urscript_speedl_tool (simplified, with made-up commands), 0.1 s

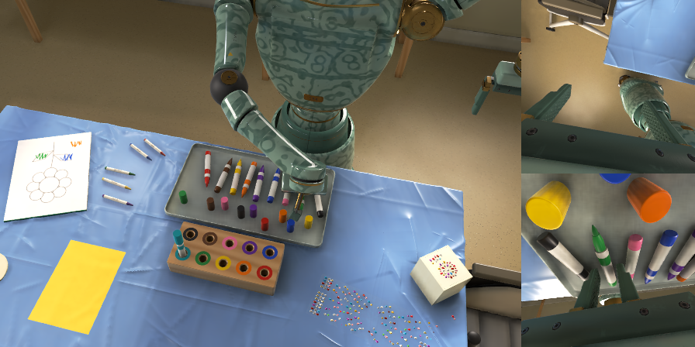R 118 1018 708, 4 89 45, -100 0 8, 27. L 548 743 726, 0 100 0, -97 0 23, 110. Base. Camera 1046, 0 80 60, 100 -1 0

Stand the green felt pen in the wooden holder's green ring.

right: speedl(in_tool([0.000, 0.000, 0.000, 0.00, 0.00, 0.00]), a=5)
right: rq_move(193)
left: speedl(in_tool([0.000, 0.000, 0.000, 0.00, 0.00, 0.00]), a=5)
left: rq_move(0)
set_base([0.000, 0.000, 0.00])
